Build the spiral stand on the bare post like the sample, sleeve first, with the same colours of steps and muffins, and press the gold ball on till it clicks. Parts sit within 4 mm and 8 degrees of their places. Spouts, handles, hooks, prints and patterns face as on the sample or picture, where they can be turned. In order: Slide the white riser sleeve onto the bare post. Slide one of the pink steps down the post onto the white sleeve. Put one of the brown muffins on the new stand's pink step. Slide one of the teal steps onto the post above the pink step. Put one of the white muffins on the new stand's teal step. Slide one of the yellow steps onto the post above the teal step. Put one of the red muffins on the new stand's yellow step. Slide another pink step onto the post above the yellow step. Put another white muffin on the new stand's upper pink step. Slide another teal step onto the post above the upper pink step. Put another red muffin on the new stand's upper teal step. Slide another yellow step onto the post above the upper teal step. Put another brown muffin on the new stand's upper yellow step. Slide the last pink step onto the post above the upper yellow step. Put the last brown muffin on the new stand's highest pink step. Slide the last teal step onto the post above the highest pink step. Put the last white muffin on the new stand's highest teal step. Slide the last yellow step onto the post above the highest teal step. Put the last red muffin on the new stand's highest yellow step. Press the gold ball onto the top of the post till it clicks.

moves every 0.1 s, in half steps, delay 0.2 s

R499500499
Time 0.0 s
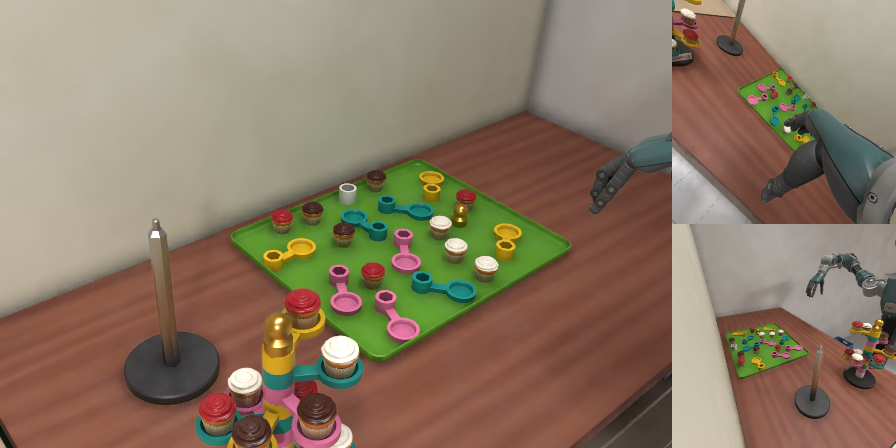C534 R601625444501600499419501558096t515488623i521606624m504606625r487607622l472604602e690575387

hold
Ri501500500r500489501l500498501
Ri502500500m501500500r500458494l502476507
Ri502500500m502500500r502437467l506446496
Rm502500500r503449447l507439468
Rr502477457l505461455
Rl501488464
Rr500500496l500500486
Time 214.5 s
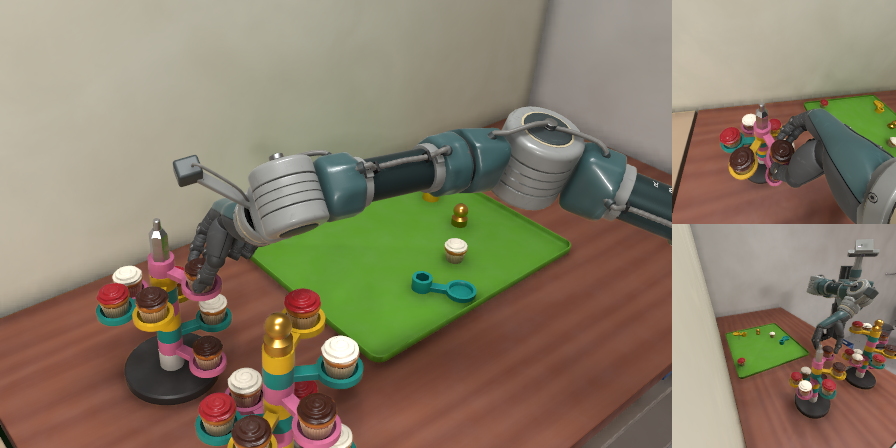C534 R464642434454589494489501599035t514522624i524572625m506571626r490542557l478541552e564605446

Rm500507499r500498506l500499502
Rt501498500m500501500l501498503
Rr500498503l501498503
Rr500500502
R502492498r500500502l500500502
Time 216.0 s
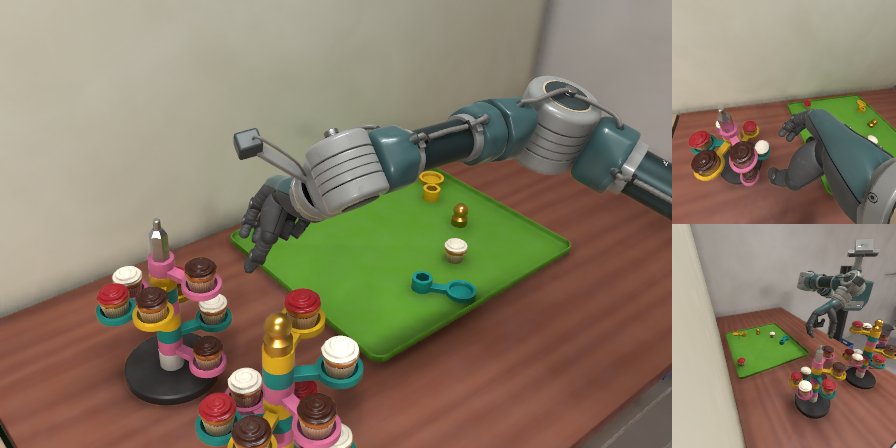C534 R482637441455589497493500600051t515514624i524579625m506581626r490540566l479539559e574601464

R578570553500508496500
R576568552502508496500e550530556
R576566548502508496500e550526550
R569562544500508496500
R559552536500508496500
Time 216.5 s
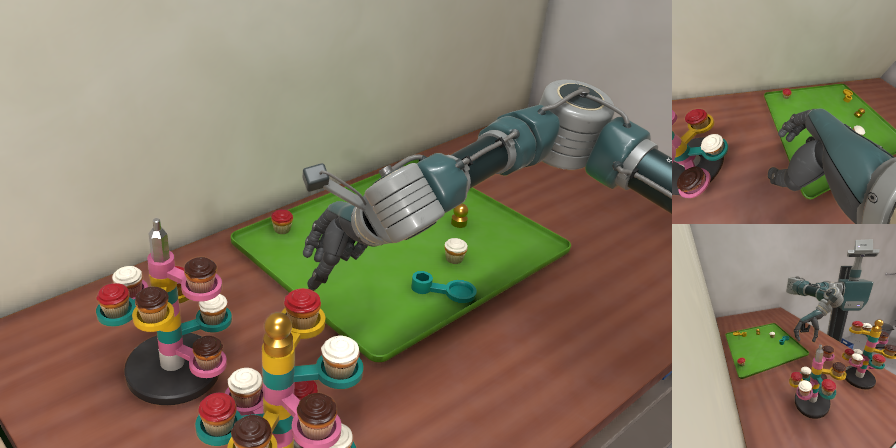C534 R503657456457590500499499600051t515514624i524579625m506581626r490540566l479539560e589611484

R547538526
R531524517502504498500
R518514509
hold
R504500498
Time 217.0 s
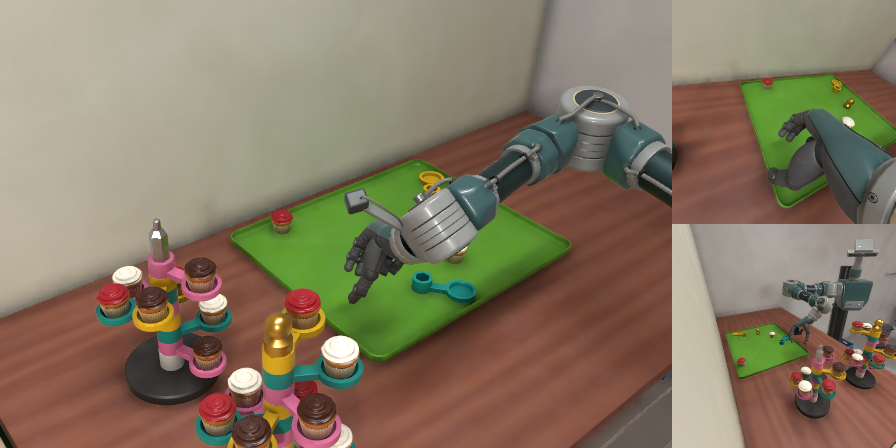C534 R515667464459591502504499600051t515514624i524579625m506581626r490540566l479539560e596615490

hold
hold
B502502497
B505506490
B512513478
B518520464
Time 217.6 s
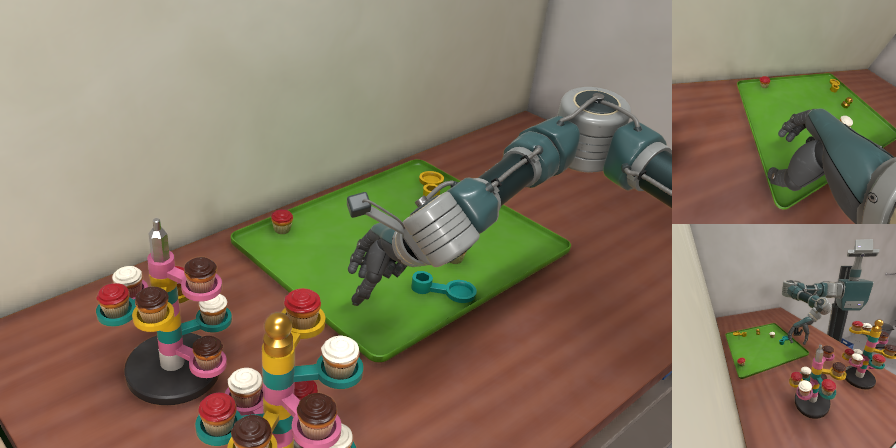C534 R516668465459591503505499600051t515514624i524579625m506581626r490540566l479539560e597616490

B525527451
B531532441
B536536433
B540540427
B542542422
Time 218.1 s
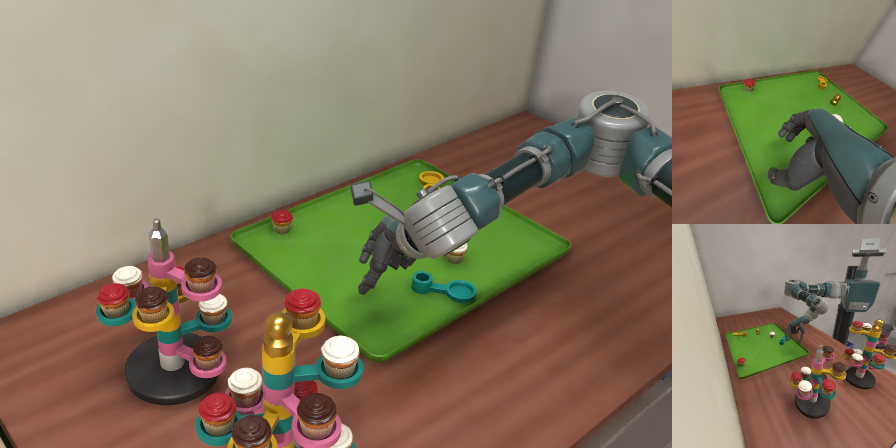C534 R520668471460591508518499598051t515514624i524579625m506581626r490540566l479539560e603616486

B544543418
B544543418
B543542420
B540540424
B537537430
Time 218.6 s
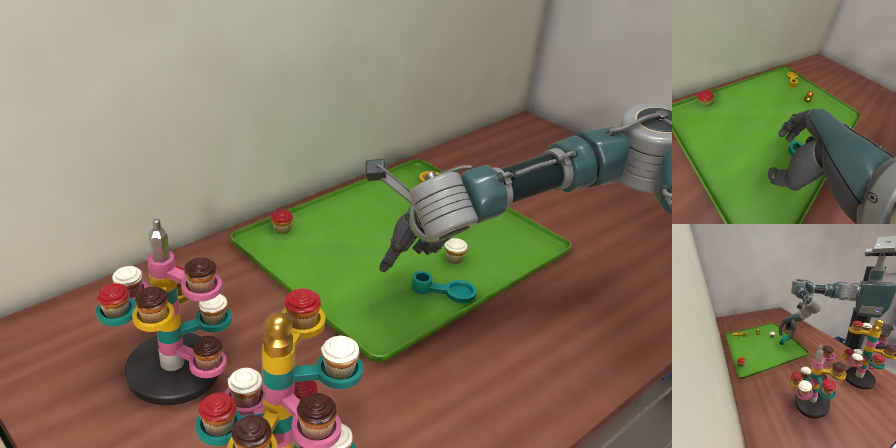C534 R532668486465591520547499588051t515514624i524579625m506581626r490540566l479539560e617616473

B533533438
B528528448
B521522459
B514516471
B507509484
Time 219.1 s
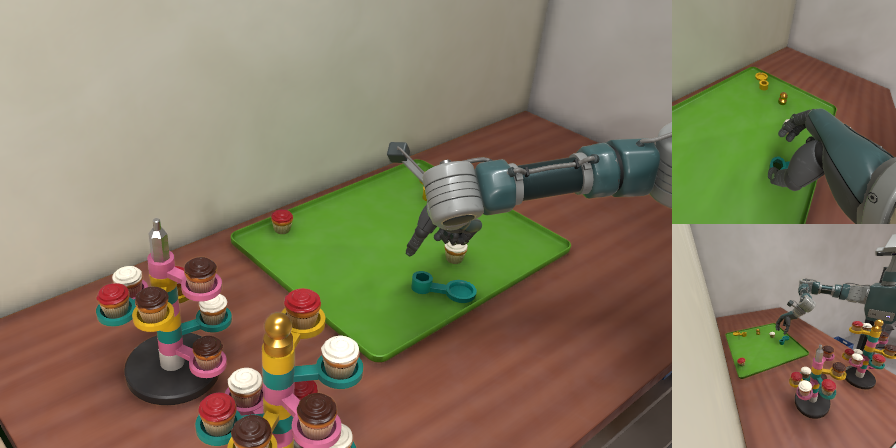C534 R543668493469591527564499577051t515514624i524579625m506581626r490540566l479539560e623616464

hold
hold
hold
hold
hold
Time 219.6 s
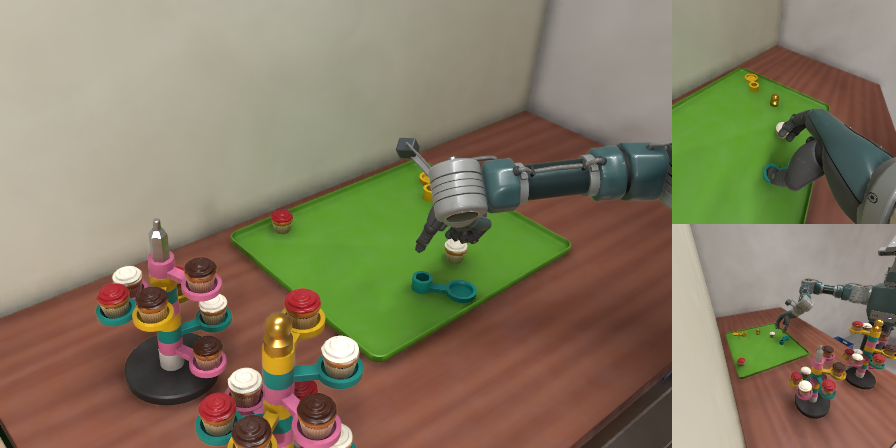C534 R546668494471591528568499573051t515514624i524579625m506581626r490540566l479539560e625616461

R491498490500498500500t500503500i500497500m500497500
R485502484500496500500t500505500i500495500m500495500
R484520482t500505500m500495500
R491538487t500501500i499500500m500499500
R497550494t500505500i499498500m500497499r500500499l500500499
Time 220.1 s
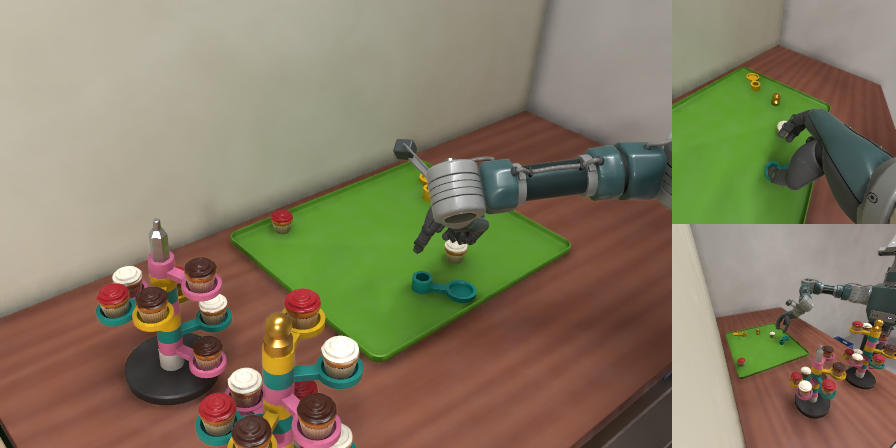C534 R545668493471591528567499574047t515516624i524577625m506578626r490540566l479539560e623615461

R500552497t500501500m500498500r500500501l499500500
R500554497499498501500t500502500i500498500m500498500r499500500l500500499
R500552497t500506499i500496499m500496499r500500498l500500498
R500542497t499500500i501500500m501500500r500500501l501500500e493510501
R500530497t500499500i500501500r500500501e493504501
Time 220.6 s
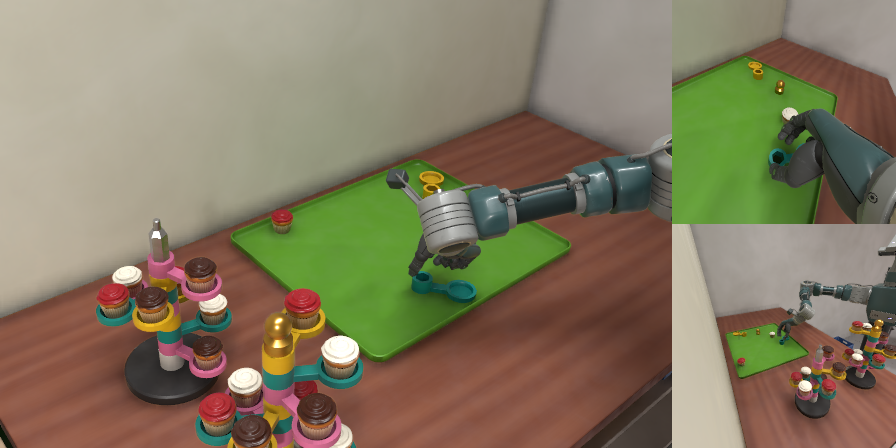C534 R543681492470592527567500574039t515520624i523574625m506574625r490540566l478539559e621619462

R500516497e494498500
Re497500500
hold
hold
hold
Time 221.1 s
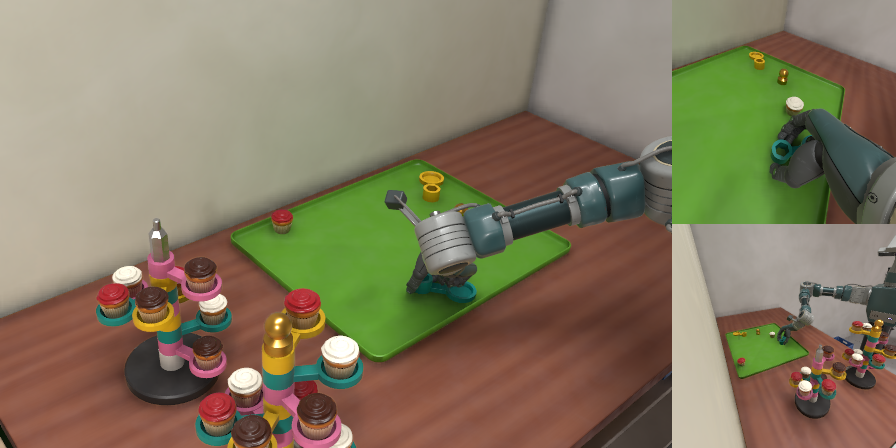C534 R543688492470592527566500575038t515520624i523574625m507574625r490540566l479539559e619620462

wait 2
R501500499503500500500t500505500i500495500m500494500
R501502499t500510500i500490500m500489500
Rt500503500i500499500m499498500
R500500497500502500500t500509498i500497499m499497498r500500498l500500498
Rt501516495i499495498m499494497r500500497
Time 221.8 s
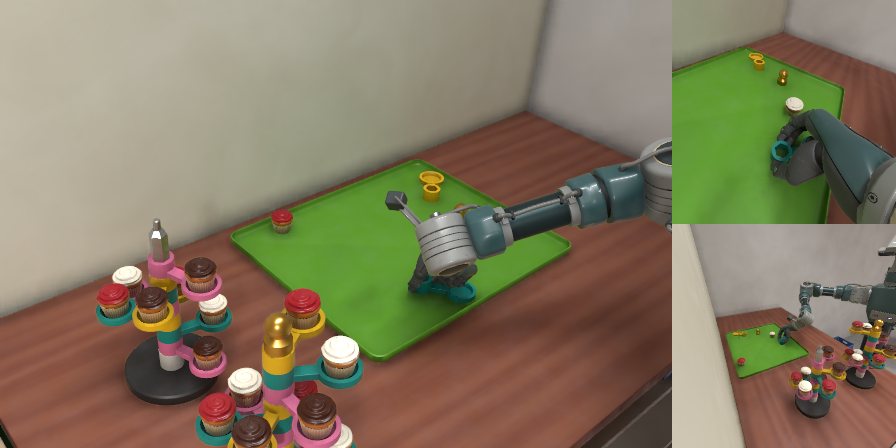C534 R543688492470591528567499575028t515525625i524568625m507568626r490540566l479539559e619620462

Rt501518495i499491498m500491497l501500497
Rr500500497
R500496497i499491498m500490497r500500497l501501497
R499484496t501517495
R493468493500498500500r500500497l500500498
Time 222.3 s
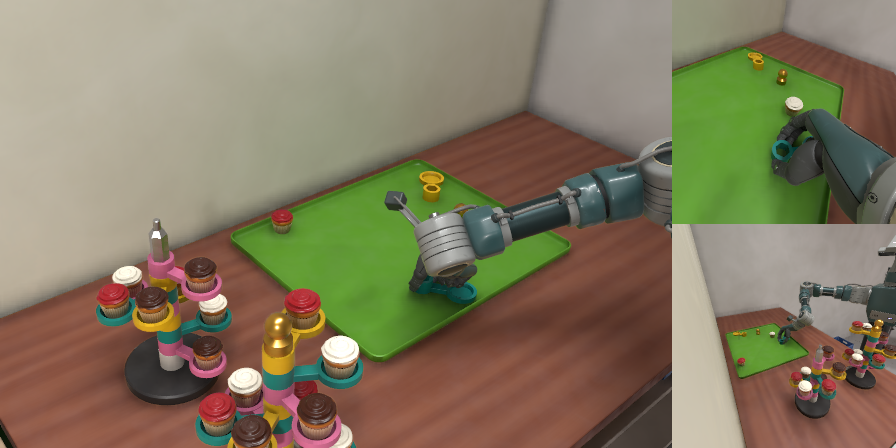C534 R543688492470591528567499574026t515527624i523568625m506568625r490540563l479539556e619620462

R472448482500492500500l500500498
R450434472500488500500r500501497l500500498
R432426462500486500500
R427426459500484500500r500501498l500501498
R423428457500484500500e444468495
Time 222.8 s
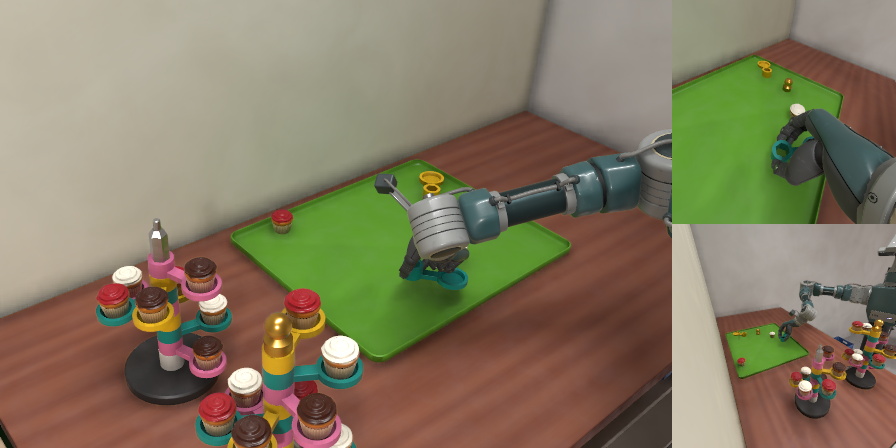C534 R535675487468591526562499579026t515527624i523568625m506568625r490541558l479540553e614617462

R421430455501484501500e437462490
R417432454501484501500r500501499l500501499
R417434454500482500500
R417436454500482500500
R419436452500482500500m500491497r499502499
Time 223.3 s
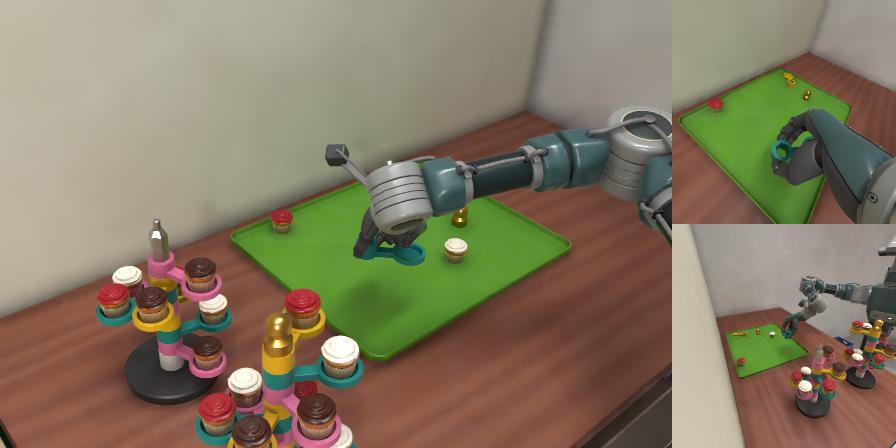C534 R516660477465591522551499586026t515527624i523568625m506568625r490541557l478541551e602609460

R417436451500482500500e436468475
R419432452501482501500e438464470
R419432452501480501500e441466468
R420432454500480500500
R418432455500478500500
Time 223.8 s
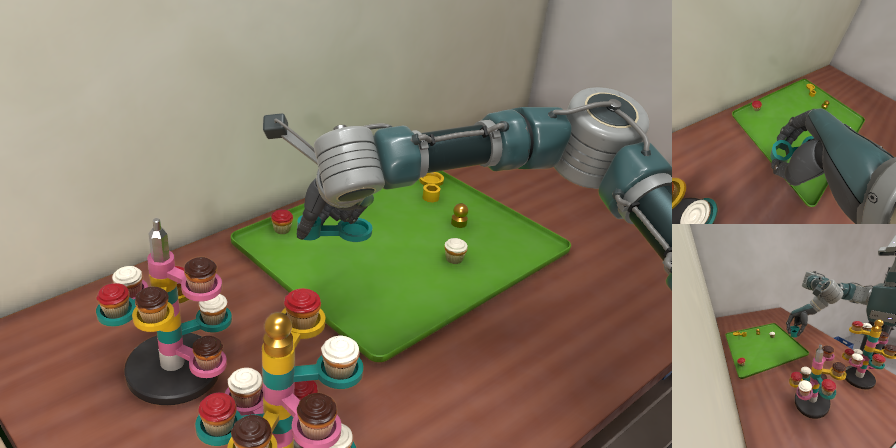C534 R493642465462591515535499594026t515527624i523568625m507568625r490543556l478542550e582600453

R417436454501478501500
R417438454501478501500
R416440452501476501500e438478451
R413446449501476501500e437480443
R413454449501476501500e435488440
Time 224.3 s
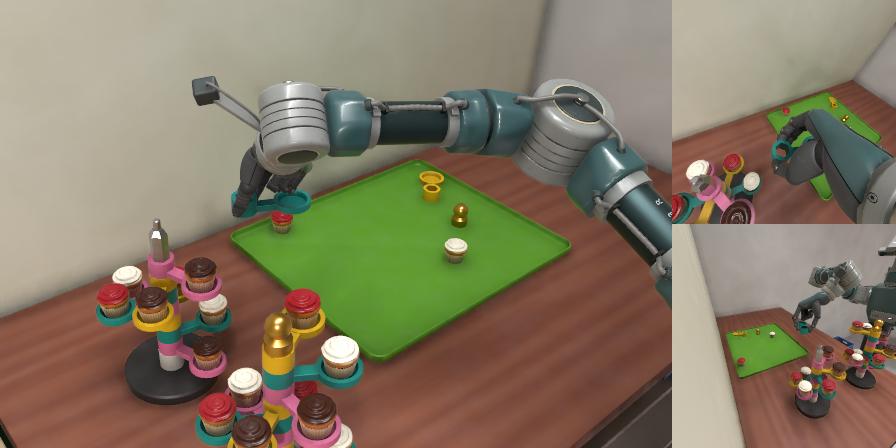C534 R473627455461591509519499598026t515527624i523568625m507568625r490543556l478542550e570595444

R419472452500480500500e438500441
R428488460500484500500e444506445
R449506471501490501500
R471514483
R490512492500498503500
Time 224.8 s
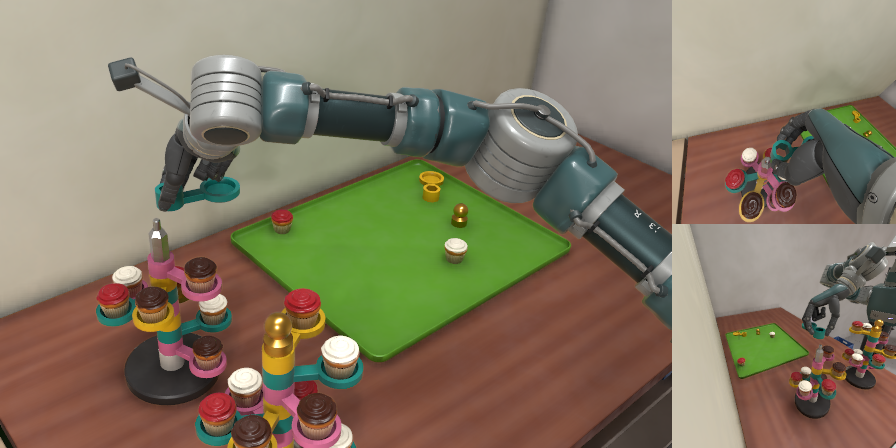C534 R451620443460592501500499600026t515527624i523568625m507568625r490543556l478542550e552593428

hold
hold
R502500496
hold
hold
R500510497501500499500
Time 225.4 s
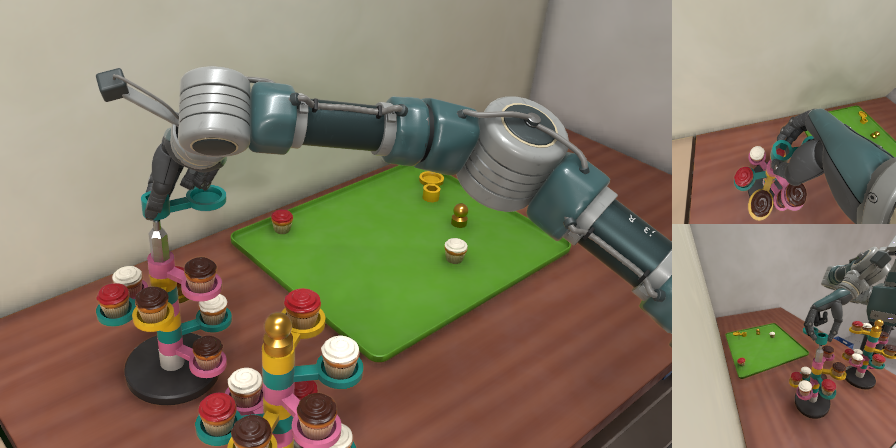C534 R450622442459591501499499600026t515527624i523568625m507568625r490543556l478542550e552594428

R499522496502498496500
R499532496
R499534496501498499500
R500536497
R503536497
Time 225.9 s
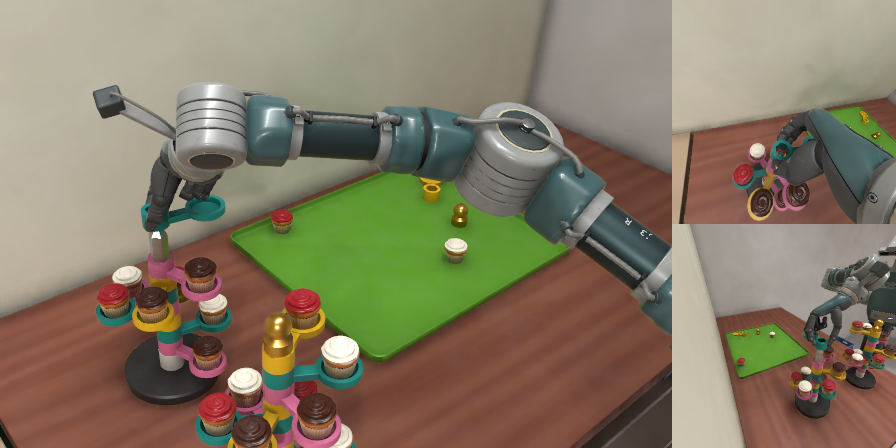C534 R449627442461592501498498600026t515527624i523568625m507568625r490543556l478542550e551596428

R502534496
R500534497
R500530497
R502524496e499506501
R502512496
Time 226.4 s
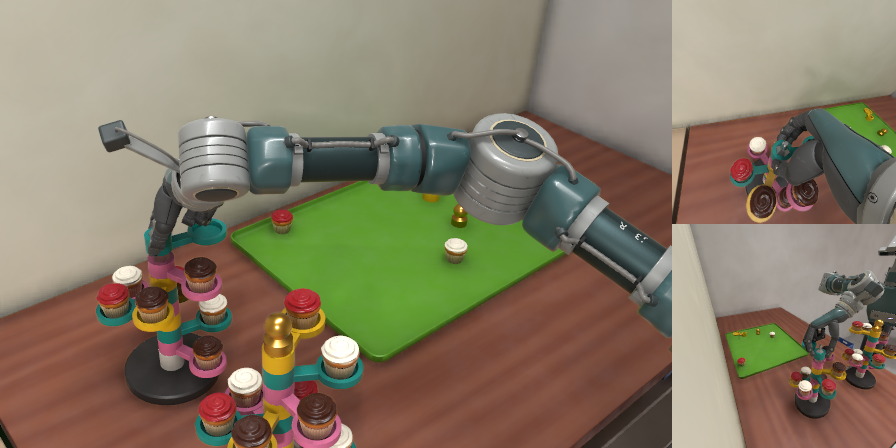C534 R449636442461592501498498600026t515527624i523568625m507568625r490543556l478542550e551600430

R500504497
hold
hold
hold
R502500496t500509498i500496499m499496499
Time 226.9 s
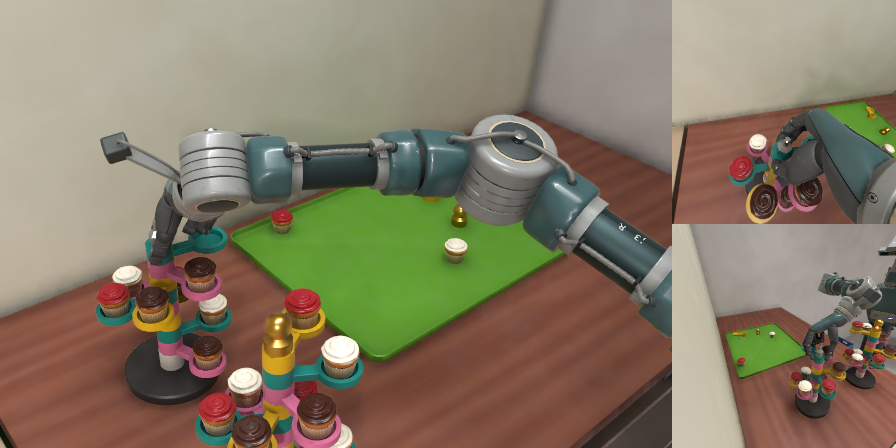C534 R449639442461592501498498600026t515527624i523568625m507568625r490543556l478542550e551601431

R502502496t501500500i500499500m500499500
Rt500499500i500501500m500501500
Rt500499500i500502500m500502500
R500500497t500498500i500502500m500502500
Rt500497500i500503500m500503500
Rt500491500i500508500m500508500r500498504l500499503
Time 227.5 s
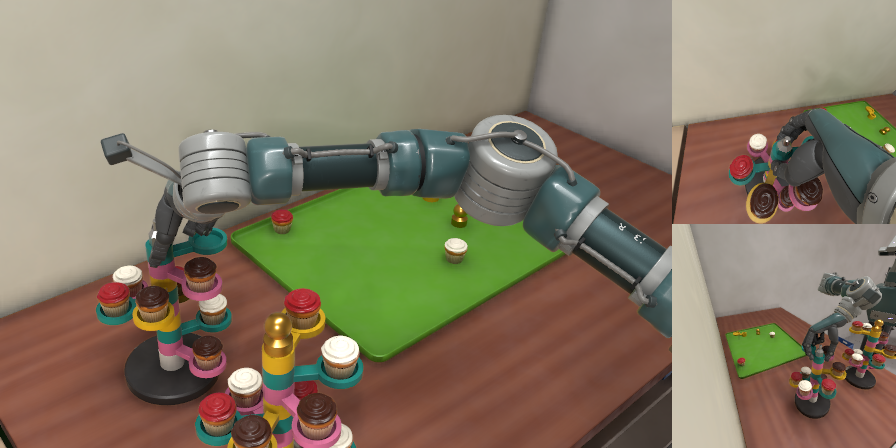C534 R449639442461592501498498600030t515525624i524570625m507570625r490543556l478542550e551601431

R502496496i500506500r500499503
R503488497i500505500r500498507l501498506
R503478497t500497500r500500504l501499503
R508472500r500500504
R518472505r500500502l500500502
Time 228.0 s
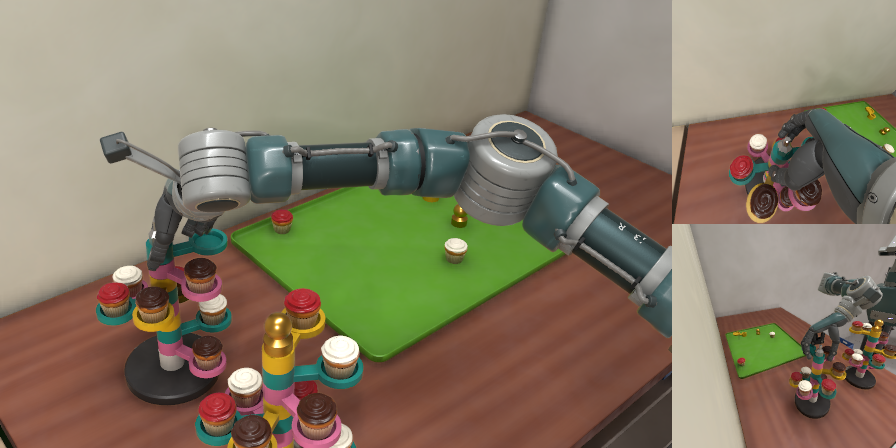C534 R450638442461592501498498600046t515517624i524578625m507578625r490541561l478540555e552601431

R536476513501502499500r500500502
R553478522500502497500r500500502
R572482532500504494500l501500502
R587490542499508493500r500499501e563488548
R594504549499510490500e566492548
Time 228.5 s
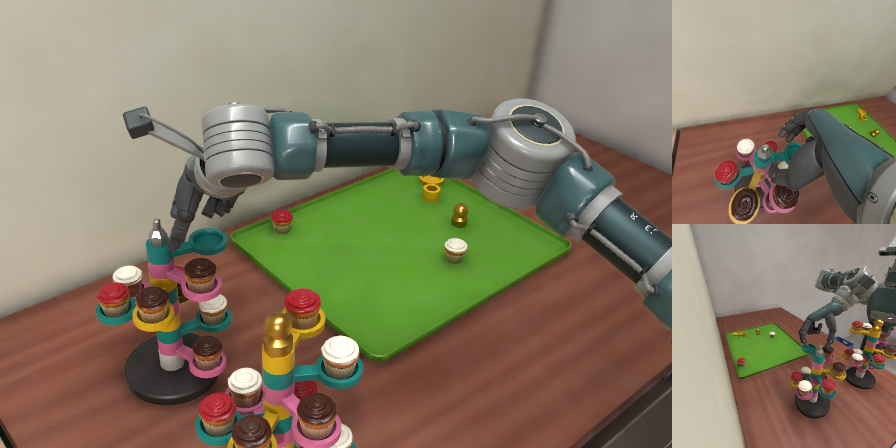C534 R458632446462592502499498600048t515516624i524578625m507578625r490541565l478540558e557598435

R597516555499512487500r500499501e566500545
R594528558498514486500e560510542
R592536559498514486500e561514539
R589538559499514487500
R589540559499514487500
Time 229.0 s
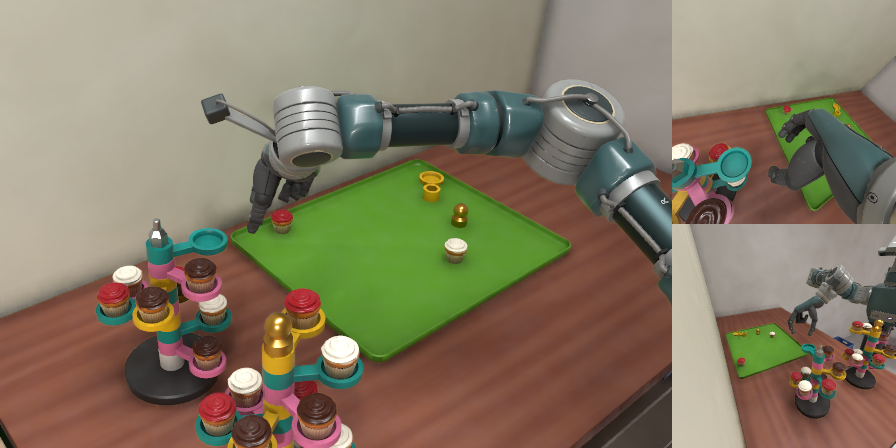C534 R484637462472596504510499599048t515516624i524578625m507578625r490540566l479539559e577597449

R589540559498514486500
R591540561498512486500e561516525
R589540562498512489500
R589538562498512489500
R591540561496514487500
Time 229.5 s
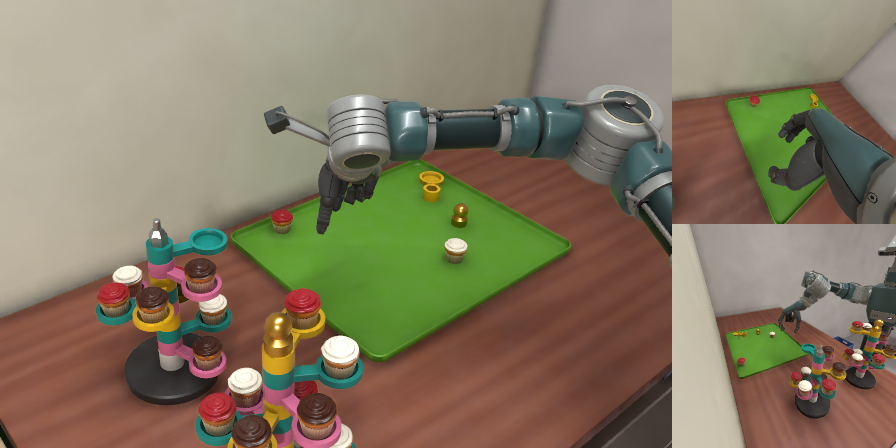C534 R505646476482598505520499598048t515516624i524578625m507578625r490540566l479539559e590601456

R591540561496514487500
R591540561496514487500e556520511
R589538559496514487500e553518508
R589538559496514487500e546518506
R589542559495516486500
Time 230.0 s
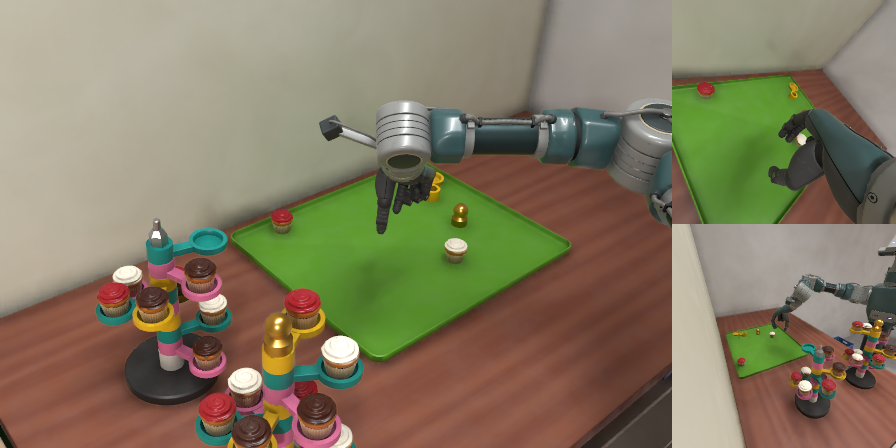C534 R528657492493600503532499595048t515516624i524578625m507578625r490540566l479539559e606607460

R589546559494518484500
R587548556494518484500
R576548550494516487500
R565544541495512488500
R543538526496508493500e508510500
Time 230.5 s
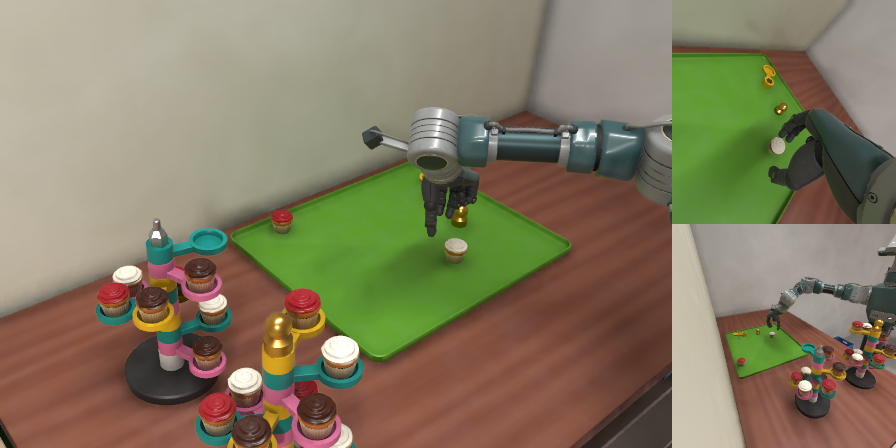C534 R551668507506600498545500589048t515516624i524578625m507578625r490540566l479539559e616612462

R526532514e506506500
R510518505
R503508500
R500500497
hold
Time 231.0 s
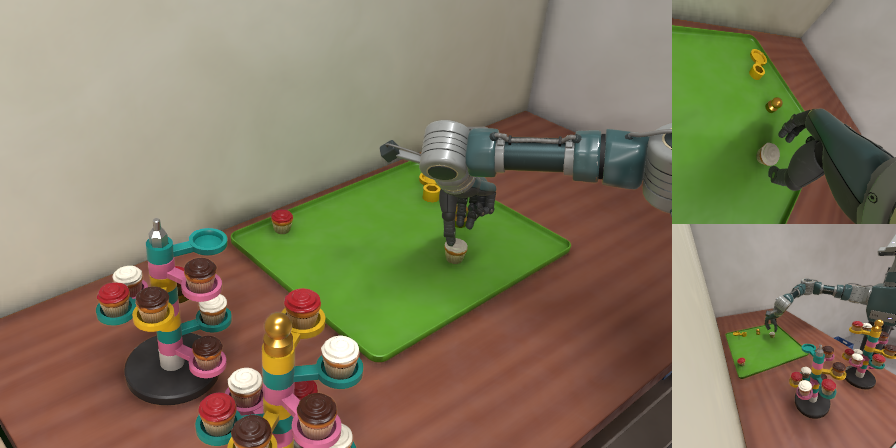C534 R559677513510599494549500587048t515516624i524578625m507578625r490540566l479539559e619615462

hold
R500508497
R500520497503500500500
R500532497
R500536497
R500530497
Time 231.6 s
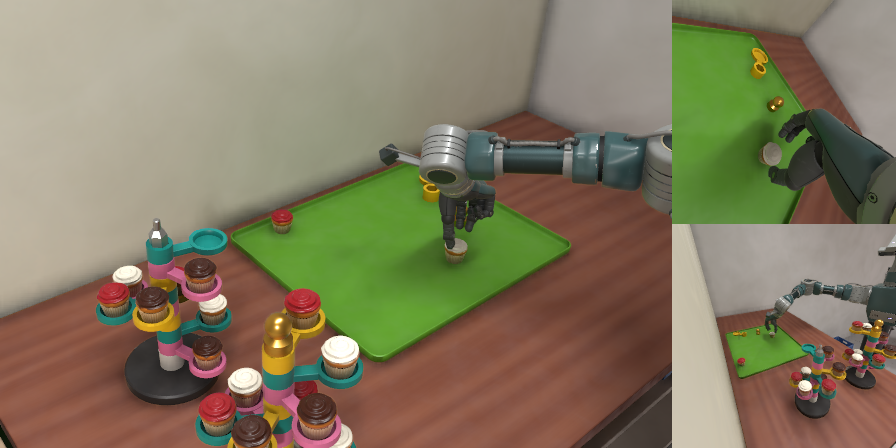C534 R559679513510599495549499587048t515516624i524578625m507578625r490540566l479539559e619616462

R500520497
R500508497
R502502496
hold
hold
